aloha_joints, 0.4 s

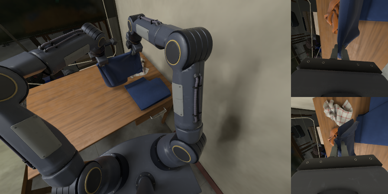R joints -28 39 -23 67 -5 53 85, 652 -123 1079, 44 9 -89, -86 -24 -45, 10. L joints -11 39 26 74 -56 70 -28, 601 74 1081, 43 12 -90, -87 -23 -44, 10. Torso joints 505. Base. Head -17 57. Camera 41 -21 1504, 51 -16 -84, -30 -96 0
[-0.200, 0.679, 0.447, 1.291, -0.977, 1.217, -0.496, 0.09, -0.486, 0.681, -0.400, 1.169, -0.090, 0.923, 1.488, 0.09, 0.505, 0.000, 0.000, 0.000, -0.300, 1.001]

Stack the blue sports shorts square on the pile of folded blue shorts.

[-0.303, 0.778, 0.426, 1.179, -1.010, 1.250, -0.454, 0.05, -0.389, 0.662, -0.386, 1.151, -0.071, 0.908, 1.383, 0.06, 0.505, 0.000, 0.000, 0.000, -0.300, 1.001]
